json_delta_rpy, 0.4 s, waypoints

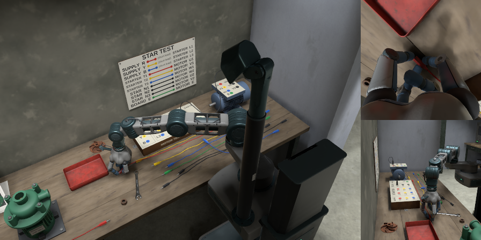R 523 461 779, 1 8 -100, 3 -100 -8, 0, tips 0 -35 158, 17 0 159, 0 -23 99, -9 0 153. Base. Camera -532 624 2006, 67 -32 -67, -49 -87 -7

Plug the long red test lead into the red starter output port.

{"arm": {"position": {"x": 0.5, "y": 0.1, "z": 23.2}, "rotation": {"roll": -0.9, "pitch": 0.6, "yaw": -0.5}, "thumb": {"thumb_x": 0.0, "thumb_y": -3.6, "thumb_z": 0.0}, "index": {"index_x": -2.1, "index_y": 0.0, "index_z": -2.4}, "middle": {"middle_x": 0.0, "middle_y": 0.0, "middle_z": 0.4}, "ring": {"ring_x": 12.4, "ring_y": 0.0, "ring_z": -7.5}}}
